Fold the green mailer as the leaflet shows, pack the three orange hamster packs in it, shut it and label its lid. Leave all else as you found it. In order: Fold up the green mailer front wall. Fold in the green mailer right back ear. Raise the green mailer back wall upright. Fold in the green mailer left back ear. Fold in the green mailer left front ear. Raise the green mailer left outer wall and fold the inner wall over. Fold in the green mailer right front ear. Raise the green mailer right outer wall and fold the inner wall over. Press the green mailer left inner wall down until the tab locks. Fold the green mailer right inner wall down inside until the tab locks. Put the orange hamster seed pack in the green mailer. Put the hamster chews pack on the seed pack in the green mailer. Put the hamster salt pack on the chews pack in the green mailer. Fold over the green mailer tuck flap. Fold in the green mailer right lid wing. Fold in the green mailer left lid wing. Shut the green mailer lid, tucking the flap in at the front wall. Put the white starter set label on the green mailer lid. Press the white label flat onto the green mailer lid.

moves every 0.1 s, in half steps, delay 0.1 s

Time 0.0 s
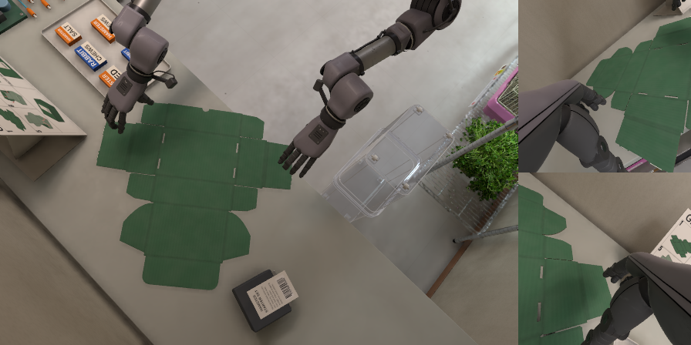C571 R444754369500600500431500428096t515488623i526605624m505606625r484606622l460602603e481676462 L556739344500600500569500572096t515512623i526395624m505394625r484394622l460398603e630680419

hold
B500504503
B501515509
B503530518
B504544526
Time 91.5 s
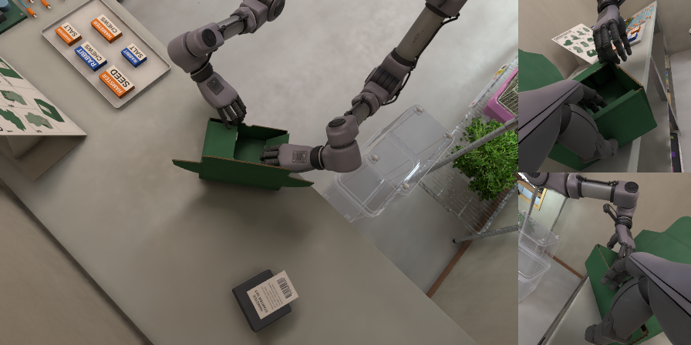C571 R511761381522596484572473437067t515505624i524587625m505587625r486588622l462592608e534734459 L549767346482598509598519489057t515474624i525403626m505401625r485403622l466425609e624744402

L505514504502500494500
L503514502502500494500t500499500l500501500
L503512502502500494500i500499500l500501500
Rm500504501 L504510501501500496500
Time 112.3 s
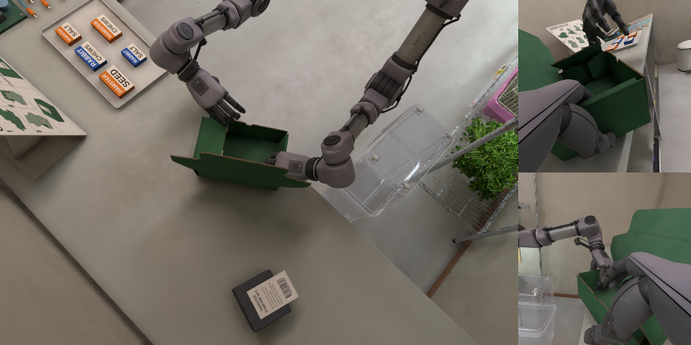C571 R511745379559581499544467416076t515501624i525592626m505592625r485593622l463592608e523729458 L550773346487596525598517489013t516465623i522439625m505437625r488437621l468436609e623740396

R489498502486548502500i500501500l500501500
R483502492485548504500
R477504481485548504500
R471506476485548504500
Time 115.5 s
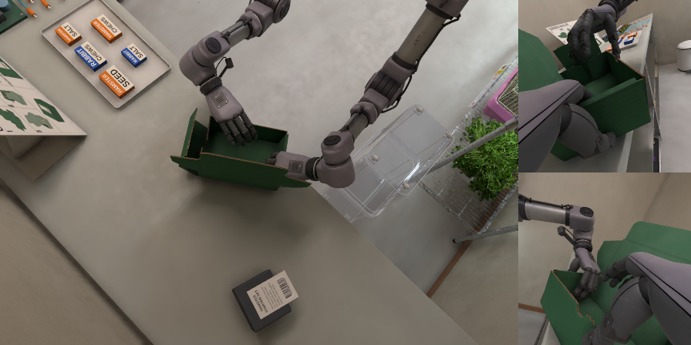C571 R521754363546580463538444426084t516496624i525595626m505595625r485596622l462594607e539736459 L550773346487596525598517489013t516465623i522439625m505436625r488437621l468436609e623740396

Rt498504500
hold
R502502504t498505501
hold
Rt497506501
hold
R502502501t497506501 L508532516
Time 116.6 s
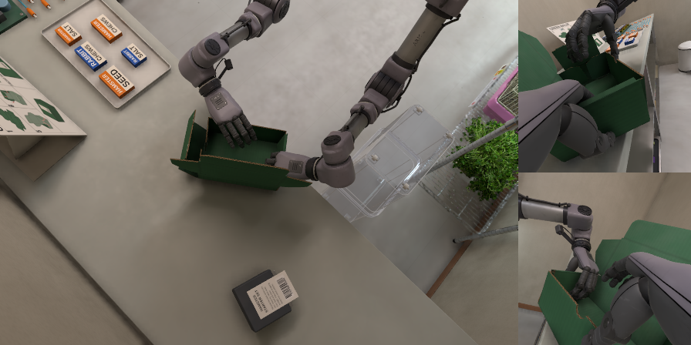C571 R520754362546581463538444426085t515495624i525595626m505595625r485596622l462594607e538735458 L550772346486596526598517489012t516464623i522438625m505436625r488437621l468436609e623740396

R504502495t498509501 L507518510
Rt499510501
hold
Rt500507501 L506524512
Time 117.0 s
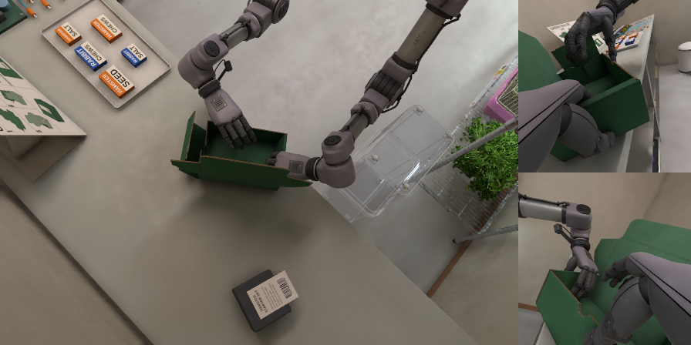C571 R520754361546581463538444426081t513499624i525595626m505595625r485596622l462594607e537734457 L550772346486596526598517490012t515464623i522437625m505436625r488436621l468436609e623740396

L506528512
Rt501506501 L508532513
L508534516
L508534516
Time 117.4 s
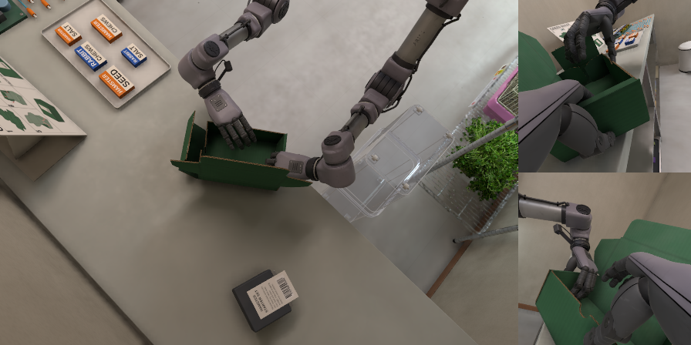C571 R520754360546581463538444426081t514499625i525595626m505595625r485596622l462594607e537734457 L550772346486596525598517489012t516464623i522437625m505436625r488436621l468436609e623740396

Rt501506500
hold
Rt501505500
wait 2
Rt500504501 L508536516t501484494i499513496m500504498l500501500
Lt503473488i498519493m500507497r500503499l500502500
Rt500503501 L510536517t503472487i498520493m500507497
L510538517l500502500
R504502505 Ll500502500
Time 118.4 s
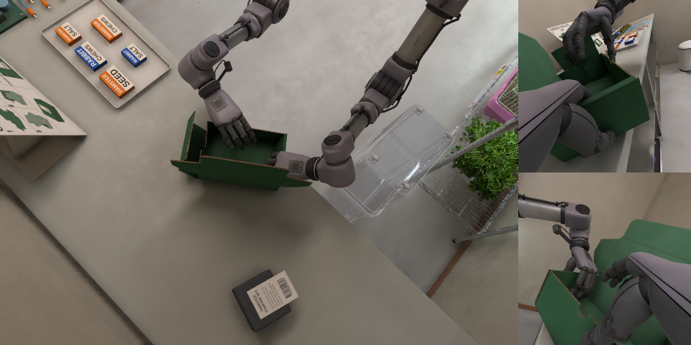C571 R520754360546581463538444426081t515499625i525595626m505595625r485596622l462594607e537734457 L550773346486596525598517489010t516463622i522438625m505437624r488437621l468436609e623741396

R504502508 Ll500503499
L510540517
hold
R502502507t499502500 Ll500501500
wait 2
R502502511t500501500
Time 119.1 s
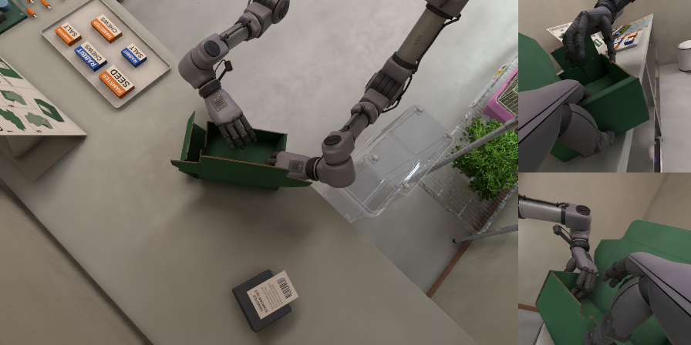C571 R520753361546580462538444426080t515500625i525595626m505595625r485596622l462594607e538734458 L550773346486596525598518489010t516462622i522438626m505437624r488437621l468436609e623741396

R504502515
R506504519t500499500
R505504521t500498500
R501504518
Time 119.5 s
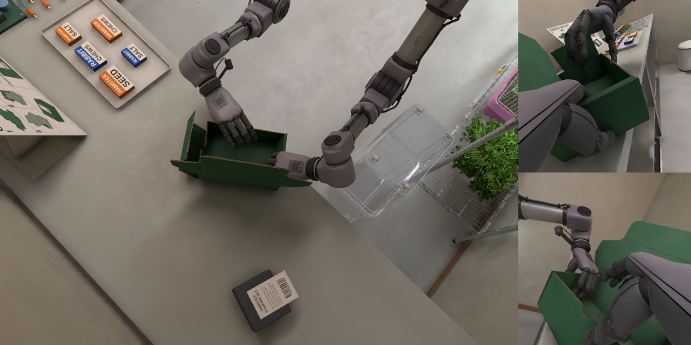C571 R521753362546580462538444426080t515500625i525595626m505595625r485596622l462594607e539736459 L550773346486596525598517489010t516462622i522438626m505437624r488437621l468436609e623741396

R502504514
hold
hold
hold
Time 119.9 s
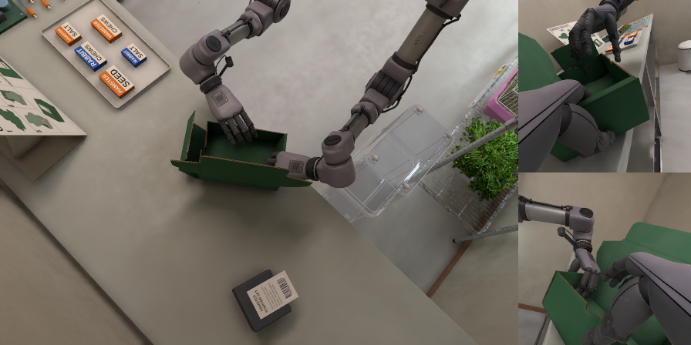C571 R521754364546580462538444426082t515499625i525595626m505595625r485596622l462594607e539737460 L550773346486596525598517489010t516462622i522438626m505437624r488437621l468436609e623741396

R494488508508492509500t500502500i500497500m500497500r500496500l501497501
R485474506516484519500t500505500i499493500m500493500r501493500l501494502
R468470499524482528500t500508500i499491500m500490500r501490500l502492502
R458476493532486534500t500510500i499490500m500489500r501490500l502491501
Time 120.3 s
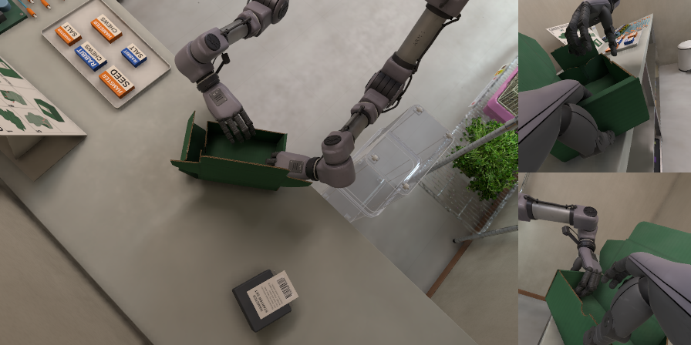C571 R518750364540587472548454426073t515502625i524590626m505590625r485590622l463590609e537733456 L550773346486596525598517489010t516462622i522438626m505437624r488437621l468436609e623741396

R443484483533496539500t500510500i499490500m500489500r501490500l502490500
R434496471532506541500t500509500i499489500m500490500r501490500l502491500
R437508458528516543500t500509500i500495500m500495500r500495500l501496500
R446518452522522541500t500502500i500495500m500496500r500495500l501496500
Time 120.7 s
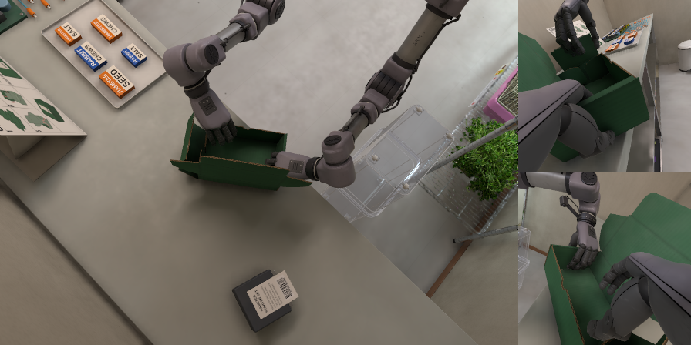C571 R504748359514599495557488419048t515514625i523577626m505577625r487577622l466577609e531718443 L550773346486596525598517489010t516463622i522438626m505437624r488437621l468436609e623741396

R461526456517524535500t500503500
R474528468509524524500i500498500m500499500
R490522483504516515500t501509498i500495499m500497499
Rt500502500i500500499m500499500
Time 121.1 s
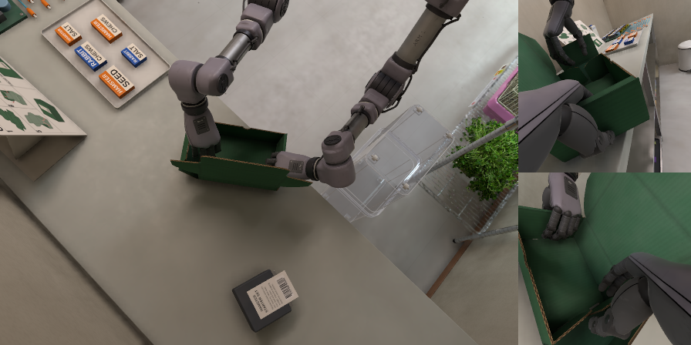C571 R495752350493600506543508410041t515518625i523574626m505574625r487574622l466575609e531705434 L550773346486596525598517489010t516462622i522438626m505437624r488437621l468436609e623741396

Ri500501500
R502506507m500501500
hold
hold
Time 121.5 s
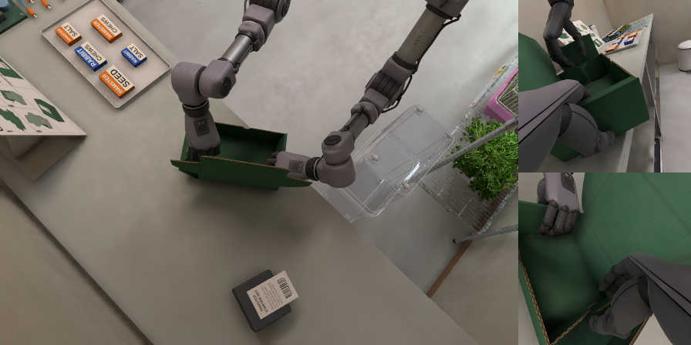C571 R495753350491599505542509410039t515519625i523574625m505573625r487574622l466575609e532705434 L550773346486596525598517489010t516462622i522438626m505437624r488437621l468436609e623741396

R502510507
R502516507
R502518507
R502516507
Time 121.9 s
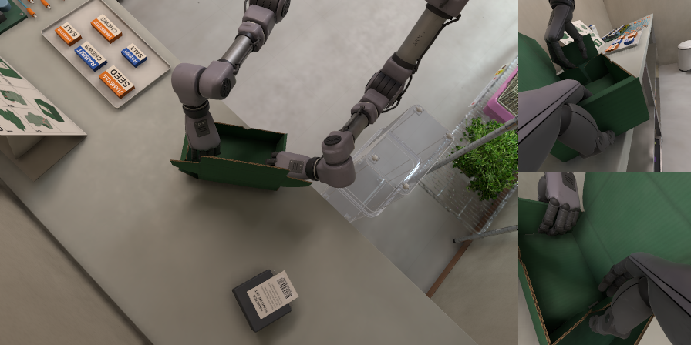C571 R495754350491599505542509409039t515519625i523574625m505574625r487574622l466575609e532706434 L550773346486596525598517489010t516462622i522438626m505437624r488437621l468436609e623741396

R503516510
R503516512
R504518515r500501501
R504520518
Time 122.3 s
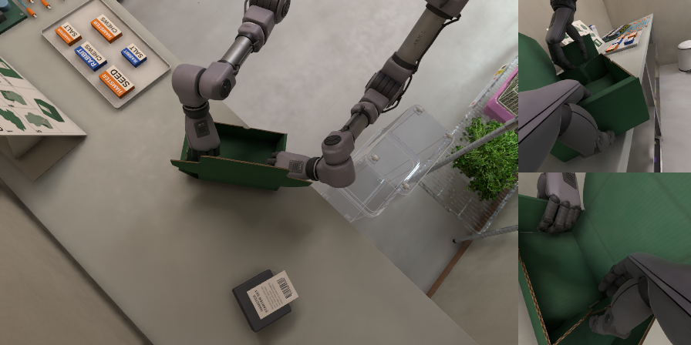C571 R494755350491599504542508409039t515519625i523574625m505574625r487572621l466575609e532706434 L550773346486596525598517489010t516462622i522438626m505437624r488437621l468436609e623741396

R504516518r500504501
Rr500505502
R504514515
R503514512r500504502
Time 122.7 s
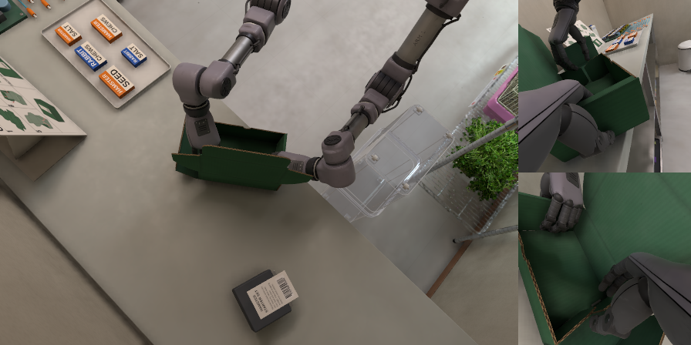C571 R495756351490599504542507409039t515519625i523574625m505574625r487572621l466575609e533709435 L550773346486596525598517489010t516462622i522438626m505437624r488437621l468436609e623741396

Rr500504502
Rr500505502
hold
hold
R506514509510506497500t500497499i500503500m500503500r499509502l499503500
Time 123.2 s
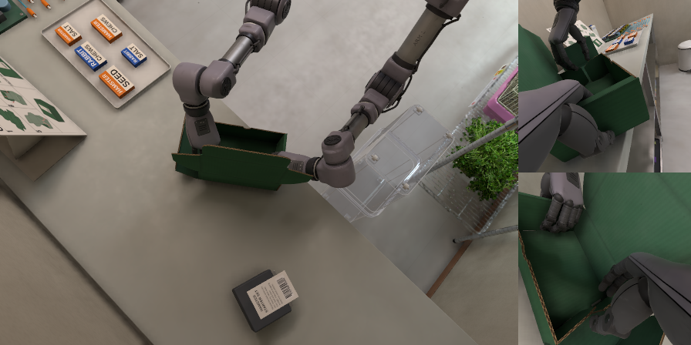C571 R495756351490599504542507409039t515519625i523574625m505574625r487573621l466575609e533709435 L550773346486596525598517489010t516462622i522438626m505437624r488437621l468436609e623741396

R508512509512514497500i500504500m500504500r499511502l499504500
R510512507510518497500t500497500r499512502
R510512507507518498500r499513502
R508512509503512500500 L508536516
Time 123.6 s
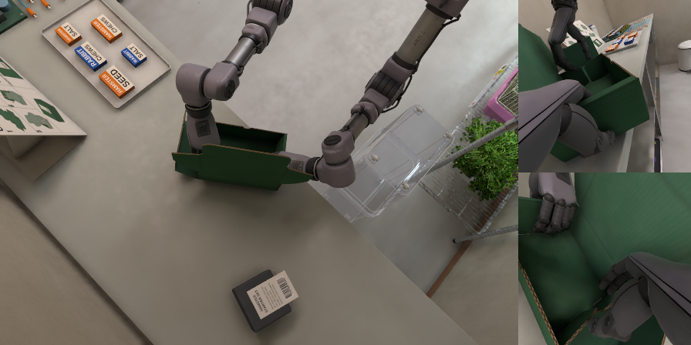C571 R495756351492599509533511406046t515516624i523577625m505577625r487574621l465578609e534708435 L550773346486596525598517489010t516462622i522438626m505437624r488437621l468436609e623741396

R507514510500506500500r499513502 L508530513
R507516510498502499500r499512501 L506524512
Rr499512501 L504516508
R505514506501500498500 L504510505
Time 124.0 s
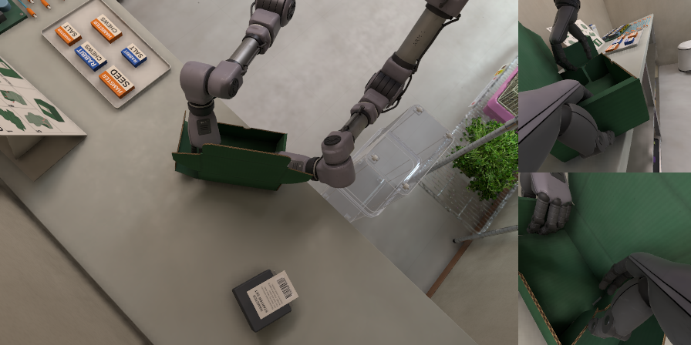C571 R496756351491599506528509404047t515516625i523578625m505578625r486578621l465578609e537711436 L550772346486596525598517489010t516463622i522438626m505437624r488437621l468436609e623741396

L503506502
L503504502
R505514504 L503502502t504471486i498521492m500508497l500502500
Rr499508501
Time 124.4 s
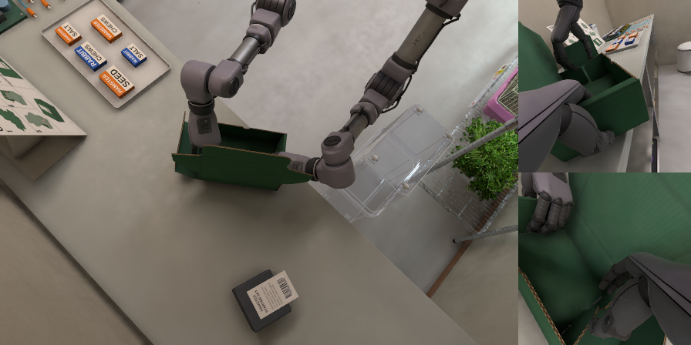C571 R496756352491599506528508404047t515516625i523578625m505578625r486580621l465578609e537712436 L550772346487596527598516489008t515462622i522439625m505438624r488438621l469437609e622740395

hold
Rr499507502 L502504501
Lt504471486r500501500l500502500
Rr499506502
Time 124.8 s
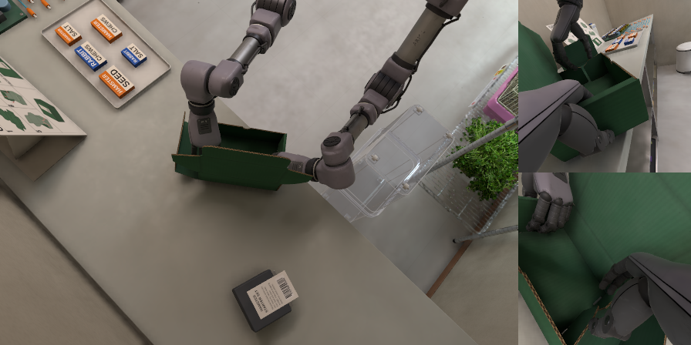C571 R496756351491599506528508404047t515516625i523578625m505578625r486580622l465578609e537712436 L550772346488595527598515489006t515461623i522441625m505440624r488439620l469438609e622740395

hold
hold
Rt501497499i500503500m500503500r499509501l499502500 L502504504506492499500t503476489i499515494m500503499r500501500l499501500
R505514504 L502504507506486499500t503480491i499513495l499501500
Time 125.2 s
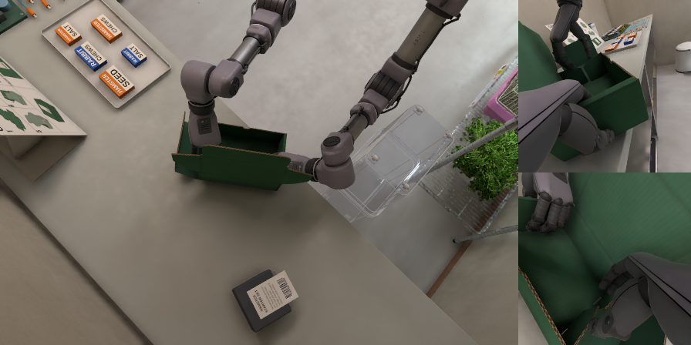C571 R496756351491599506528508404047t515516624i523578625m505578625r486579622l465578609e537712436 L550772346488596527598515489005t515461623i521441625m505440624r488440620l469439609e622739395

R505512504t501497500 L502504507504488501500t503482492i499511496m500501500l499501500
R505512504t501498500l500501500 L505504504t503483493i499510497l499501500
L505506504t503484494i499509497r500500501l499501500
Rt500499500 L505510504t503485494i499508497m500501500l499501500
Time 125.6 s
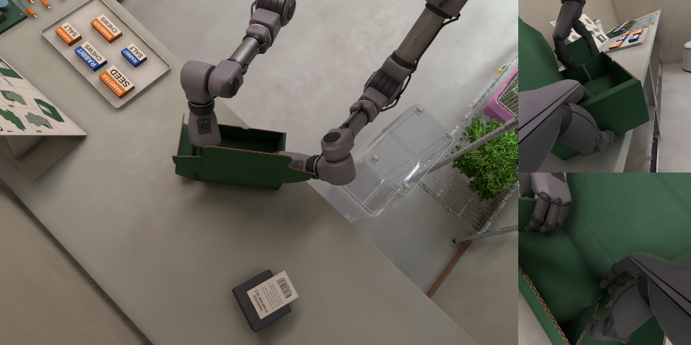C571 R496756351491599506528508404053t516513624i524580625m505580625r486583622l465581609e537712436 L550772346488596526599514494006t515462623i521442625m505440624r488440621l469439609e623741397

R505512504t499500500r500505500 L505514506m500501500l499501500
Rt499501500r500504500 L505516506t503486494m500499500r500502500l499501500
L506520509t503486495l499501500
Rr500503501 L506522509i499507498l498501500
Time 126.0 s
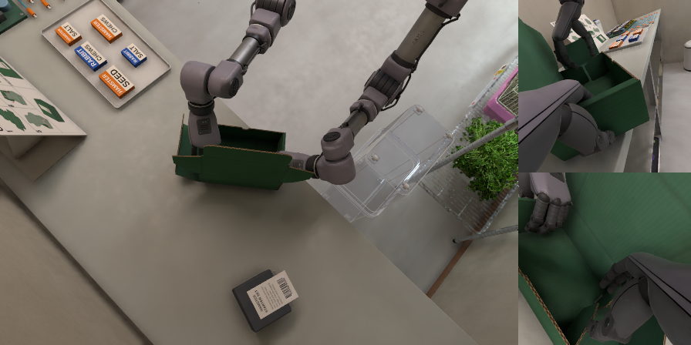C571 R496756351491599506528508404053t515512624i524580625m505580625r486583622l465581609e537711436 L550772346487596525599515494007t515462623i521442625m505440624r488440622l469439609e623741397

L507524510t502486495m500502499l498501500
Rr500502501 L506526512t501488496i499508497r500502499l500502500
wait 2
Rr500502500 Ll500502500
Lr500501500
Rr500501500
Rr500501501
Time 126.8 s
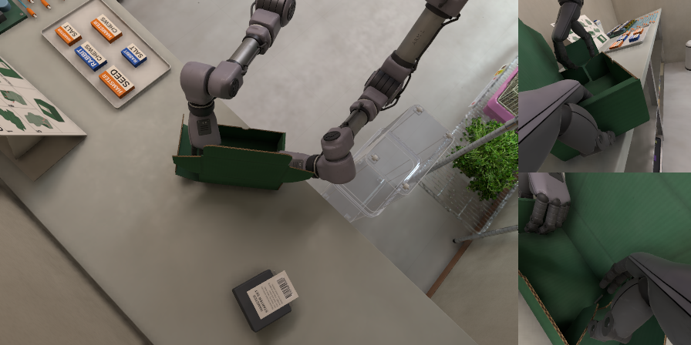C571 R496756351491599506528508404052t515513624i524580625m505580625r486582622l465581609e537711436 L550772346486596524599515494007t516463623i521442625m505441624r488441621l469441610e623742398

Ll500503499
Rr500500501 L508528513
L508530513
L508532513l500501500
L508534516
Rr500500501 L508536516
L508538516
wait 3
R502504507500500500500
hold
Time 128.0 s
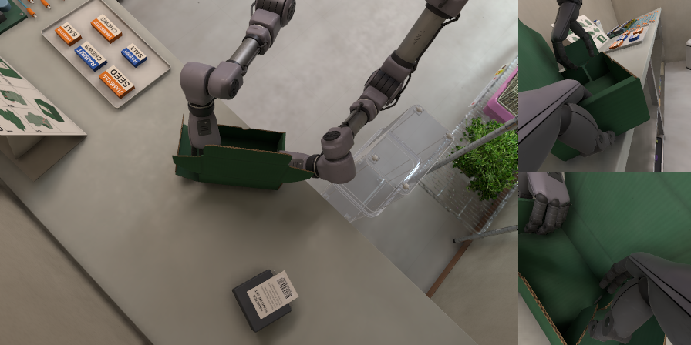C571 R496756351491599506528508404052t515513624i524580625m505580625r486581622l465581609e537711436 L550773346486596523599516494006t516463623i521443625m505441623r488441621l469441610e623742399

Rr500500499
hold
R502502507500500500500
hold
Rr500499500
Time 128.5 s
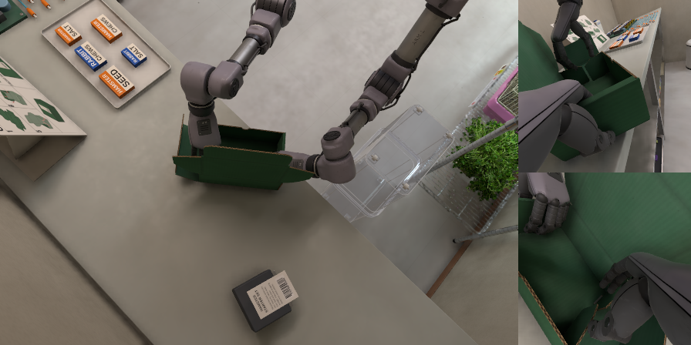C571 R496756351491599505528507404052t515513624i524580625m505580625r486581621l465581609e537712436 L550773346486596523599516494006t516463623i521442625m505441624r488441621l469441610e623742399

hold
Rt500498500i500502500m500502500r500501500l500502500 L508534516t500491497i500505498
L506526512508498499500t500498499i500502499l500501500
R502504507r500502500 L504514508506498499500t500501500i500499500m500499500r500499500l500499500
R502508507501500498500 L502506504
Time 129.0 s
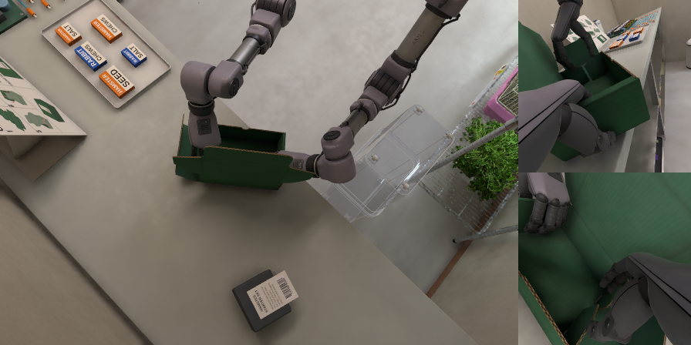C571 R496756351491599505528507404055t514512624i524582625m505582625r486582621l465582609e537712436 L550773346486596523599516494008t516464623i521442625m505441624r488441621l469441610e623742399

R504510505 L500498503507496500500m500499500r500499500l500499500
R504508505500500497500r500501501 L502496504507494500500r500499500
R504508505498500499500 L504496505507494500500t500499500m500501500
Rt501500501 L503496502507496500500
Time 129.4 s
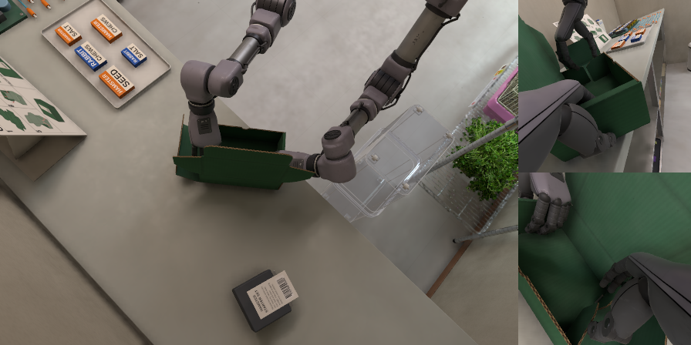C571 R496756351492600504528506404056t514511624i524582625m505582625r486583621l464583609e537712436 L550772347486596525599515497011t516466624i522441625m505440624r488440621l469439610e623742398

L503496502506496499500t501498499
hold
Lt501497499
L501500498500498503500
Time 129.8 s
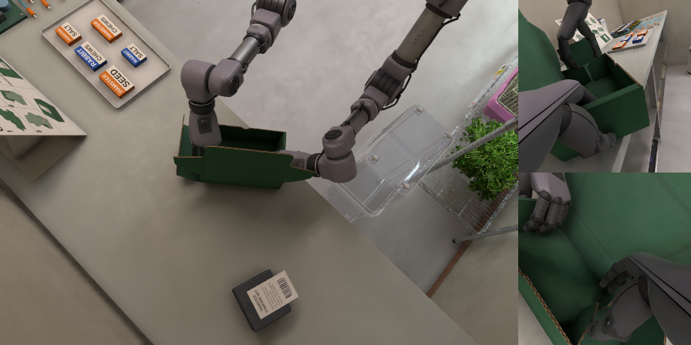C571 R496756351491600504528506404055t515512625i524582625m505582625r486583622l464583609e538713437 L550771347487595528599514499010t516466623i522441625m505441624r488440621l469439610e623742398

Rt501499500
hold
L502500501t501496499
Rt501497500i500502500m500502500r500502500l500502500 Lt501498499i500498500m500499500r500498500l500498500
R502506504t501496500 Lt501502499i501494500m500495500r499494500l499494499
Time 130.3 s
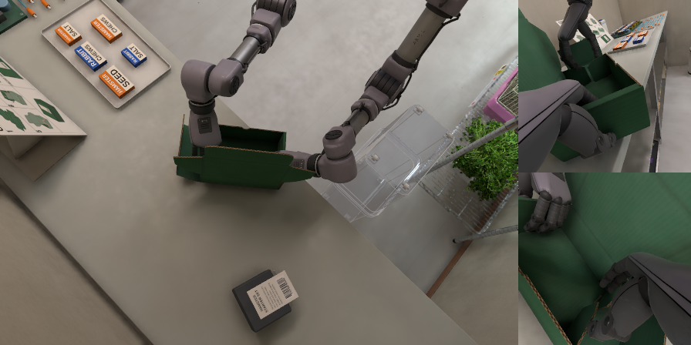C571 R496756351491600504528506404055t515512625i524582625m505582625r486583622l464583609e538713437 L550771347486595528599515499010t516466624i522441625m505441624r488440621l469439610e624742398

L500500500t500505500i501493500m500494501r499494500
R500504503r500502500 L500498500t499506500m500495501l499494499
R500502503 Lt499505501m500497501r500498500l499494500
L499498502m500498501l500498500
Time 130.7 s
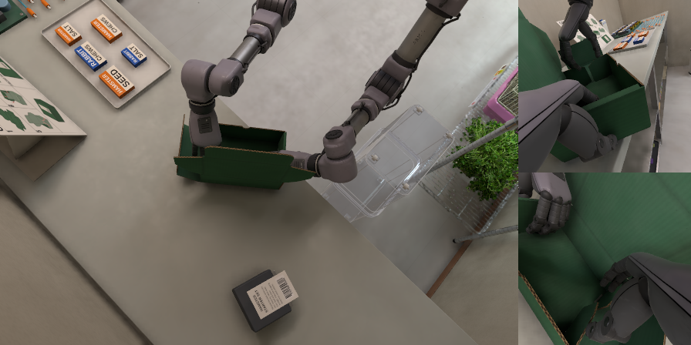C571 R496756352492600504528506404060t516509625i524584625m505584625r486584622l464584609e538713437 L550771347485595528599515500021t516470623i522434625m505435624r488434621l468433609e624742398

Lt499501501l500501501
Rt500499499 L497500500
hold
Rt499500500
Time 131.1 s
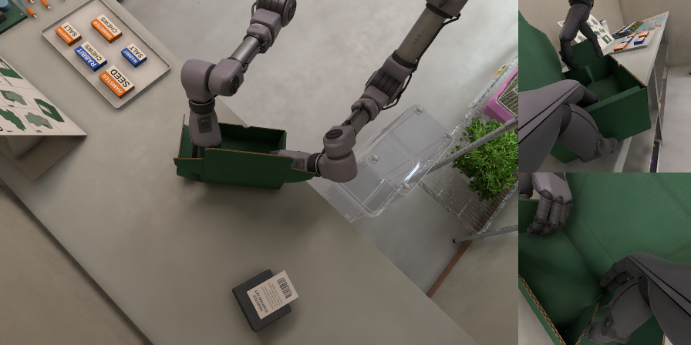C571 R496756352492600504528506404061t516508624i524584625m505584625r486586622l464584609e538713437 L549770347485595528599516500025t515473624i522434625m505433625r487433621l467431609e623742398

hold
hold
Rt500501500r500499501
L502502501t500498500m500502500r500502500l501503500
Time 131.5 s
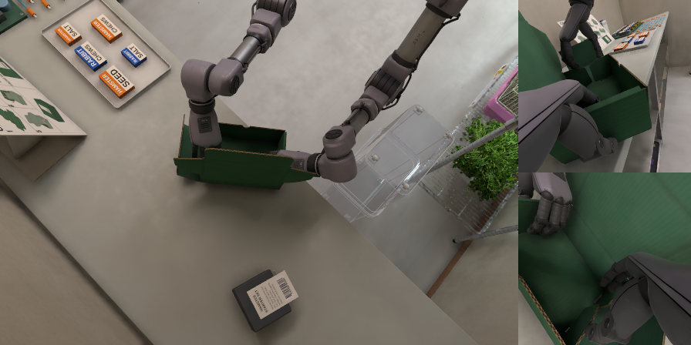C571 R496756352492600504528506404061t515508624i524584625m505584625r486586622l464584609e538713437 L549770347485595528599516500025t515473624i522434625m505433625r487433621l468432610e623742398

R500504503498500499500t500502500 L505504504500498500500t500495500i500503500m500505500r500505500l501505500
Rr500499500 L506506505t500495500l501506500
R500504503497500500500 L506506505500498500500t500495500i500503500m500505500r500505500l501506500
L506508502500496500500t500495500i500503500m500505500r500505500l500500499
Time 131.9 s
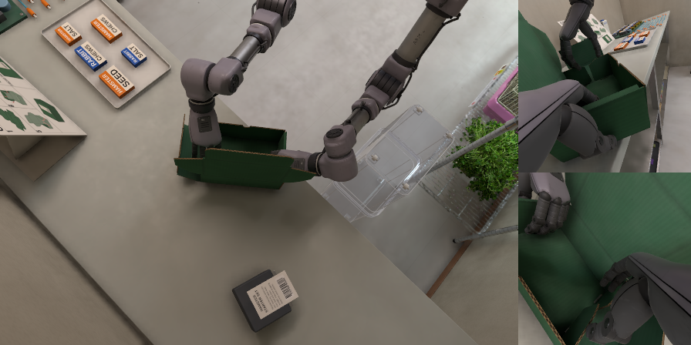C571 R496756352492600503528505404060t515509624i524584625m505584625r486585622l464584609e538713437 L550771348485595528599516501017t515469624i522436625m505438625r488437622l469437610e624742399

R502502501 L505510504t500501500i500503501m500505500r500505500l500498500
L502514504t500501500i500503501m500505500r500505500
L504516505503500500500i500505500m500505500r500505500
Rr500500499 L504518508i499507500m500505500r500505500
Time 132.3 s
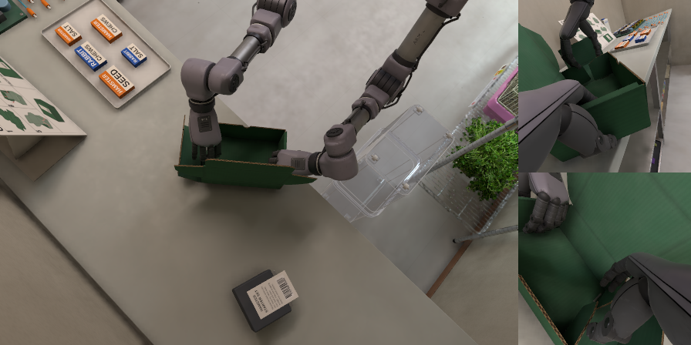C571 R496756352492600502528504404059t515510624i524584625m505584625r486584622l464584609e538714437 L550772348484595526599516502012t515469625i522440626m505444626r488443622l468436610e625743400

L504522508i499506500m500500499r500500499
L504526511i499507499r500499499
Rr500501500 L506528512t500493499i500502499m500503499r500501499l500502500
L506530515t501488497i500504498m500505499r500501500
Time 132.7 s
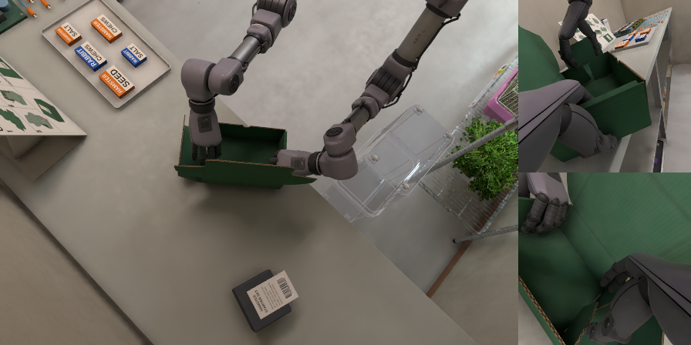C571 R496756351492600502528504404059t515510624i524584625m505584625r486584621l464584609e538714437 L550772348483596524599517501009t515469625i521446626m505444625r488444621l468436610e625743401

L506530515t501483495i499507497m500506499
Lm500505498r500501500l500502499
hold
Lr500502499l500501500
Ll500499500
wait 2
Lt501485495i500506497
R501500506 L505526514t500493498i500503499m500502499r500501500
R502498504503500500500 L506524512t500501500i500500501m500500501r500499500
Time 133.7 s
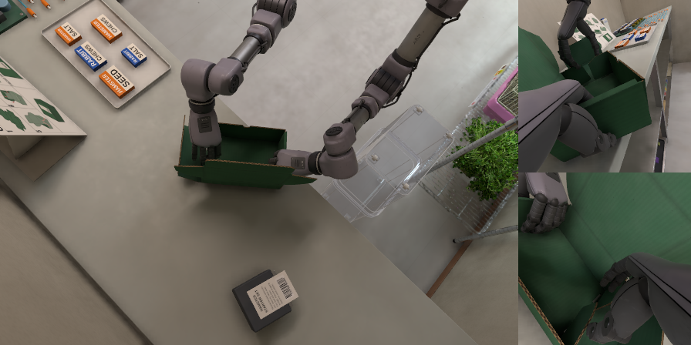C571 R496756351492600502528504404059t515510624i524584625m505584625r486585621l464584609e538714437 L550772347484596523599517501006t515467625i521446625m505446626r488444621l469438609e625743401

R506496499503506500500 Li500499500m500499500
R509496494501512498500 L506524512r500499500l500499500
R509502494501512498500 Lt500501500i500499499m500499499r500499500l500498500
R505506496503510500500 Li500498500m500498500r500498500l499497500
